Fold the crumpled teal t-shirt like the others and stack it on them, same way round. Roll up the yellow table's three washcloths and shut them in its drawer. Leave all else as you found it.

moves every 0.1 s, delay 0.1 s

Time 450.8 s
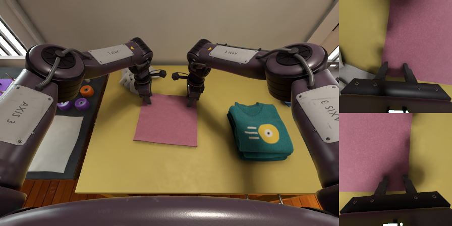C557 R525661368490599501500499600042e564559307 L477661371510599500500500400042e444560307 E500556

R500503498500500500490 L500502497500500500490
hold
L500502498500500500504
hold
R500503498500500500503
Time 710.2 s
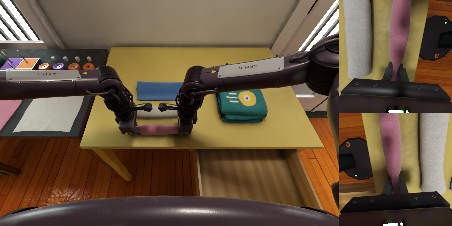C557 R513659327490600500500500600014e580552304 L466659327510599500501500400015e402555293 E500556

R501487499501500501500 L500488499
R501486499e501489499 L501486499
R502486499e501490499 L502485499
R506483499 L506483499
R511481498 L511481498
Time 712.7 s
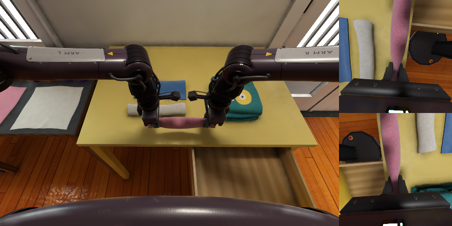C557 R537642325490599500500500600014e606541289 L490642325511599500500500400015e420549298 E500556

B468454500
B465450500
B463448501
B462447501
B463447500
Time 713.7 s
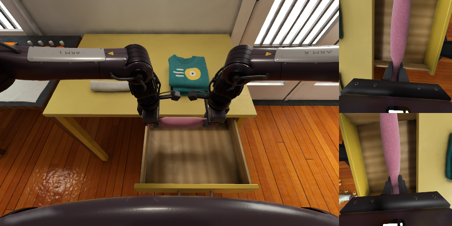C557 R536642326489599500500499600014e603541291 L489642326511599500500500400015e417549300 E500556

B483476500
B489485501
hold
hold
hold
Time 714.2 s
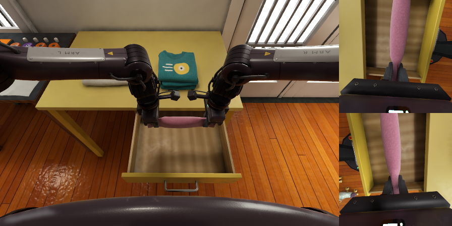C556 R536642326489599501500499600014e600541293 L488642326510599500500500400015e415549302 E500556

hold
hold
hold
hold
hold
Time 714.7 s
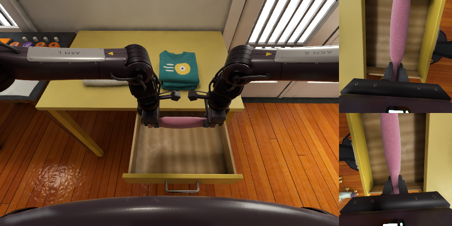C557 R537642326489599500500500600014e602541291 L489642325511599500500500400015e416549301 E500556

hold
R500510491499500500500 L500510491499500500500
R501520482498500500500 L501520483497500500500
R502524479497500500500 L501524480497500500500
R502524480497500500500 L501524480497500500500
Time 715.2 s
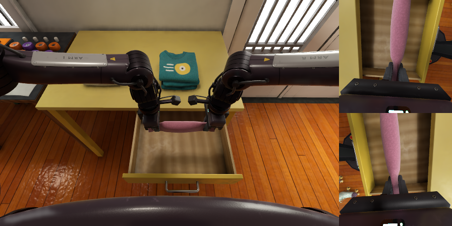C557 R537646322489599499500501600014e603543291 L490646322511599498500498400015e417552301 E500556

R501524480497500499500 L501524480497500500500
R501524480496500499500 L500524481497500500500
R500525481496500500500e496513504 L500525481496500500500
R500527482496500500500e493514505 L500527481495500500500
R500527482496500500500e493515505 L499527482495500500500e506516500
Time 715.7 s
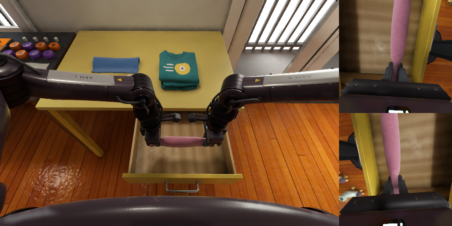C557 R538660312490599492500508600014e602551293 L490660312510599492500492400015e418561301 E500556

R500527482495500500500e494518504 L499527483496500500500e507514500
R500527482495500500500e496525501 L499527482496500500500
R500527483496500500500e497527499 L500527483495500499500
R500523488496500500500 L500523488495500499500
R499520493496500500505 L499520492495500500500
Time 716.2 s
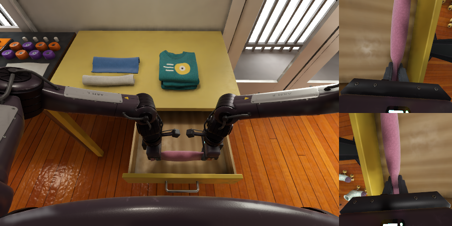C557 R538676302490598483500517599014e600562293 L490676303511598483500483401015e421569301 E500556

R500519495495500500500 L499519494495500500500
R500518495495500500500 L500518495496500500500
R500513497496500500500 L500513497497500500500
R499509498 L499509498497500500500
R499507499498500500500 L499508499497500500500
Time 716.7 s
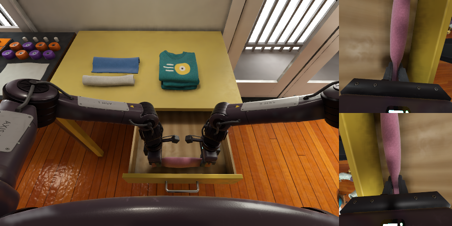C557 R538687300490596475500525597014e595570295 L490687300511596475500475403014e425577300 E500556

R500507499497500500500 L499507499
R500504499 L500504499499500500500
hold
hold
L499499499
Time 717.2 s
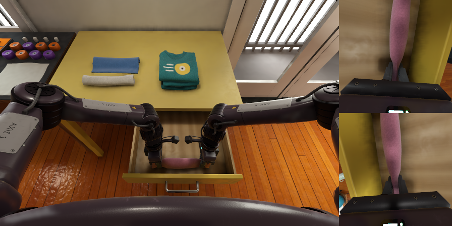C557 R538690300490596473500528596014e593571295 L490689300511596473500473404014e426578300 E500556

hold
hold
L499500499
R499499499
hold
L499500499
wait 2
R500500499500500500510 L499500499500500500510
R501500499500501500512 L500500499500500500512
hold
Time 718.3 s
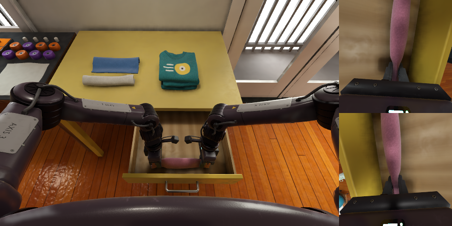C557 R537690300490596473500527596014e594571295 L490690300511596473500473404014e426578300 E500556

R501500499500500500520 L500500499500500500513
R500499499502500500500 L500499499501500500500
R500498499503500500508 L500498499503500500508
R500498499504500500500 L500498499505500500500
R500498499505500500508 L500498499505500500508
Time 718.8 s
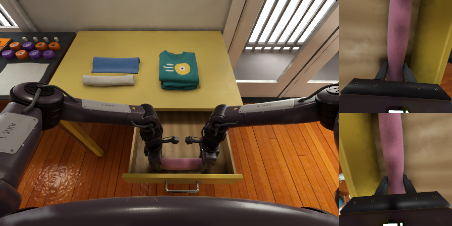C557 R538689300489596476500524597042e595571294 L490689300511596476500476403042e425578299 E500556

R499498499505500500500 L500498500505500500500
R500498499505500500508 L499498500505500500508
R500498499505500500500 L499499499504500500500
R499498500504500500506 L500498499504500500506
R500498500504500500500 L500498500504500500500
